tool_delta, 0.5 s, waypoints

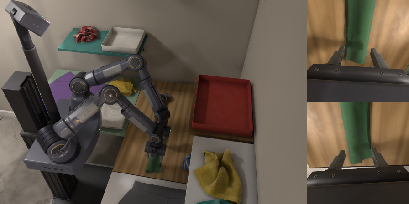R -22 1346 924, -8 100 2, 97 8 -22, 65. L 7 1346 1052, -8 100 2, -97 -8 22, 65. Base. Camera 2154, -1 70 72, 100 2 0

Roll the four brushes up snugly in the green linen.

R499486505491500500500 L501514505510500500500 B500500500
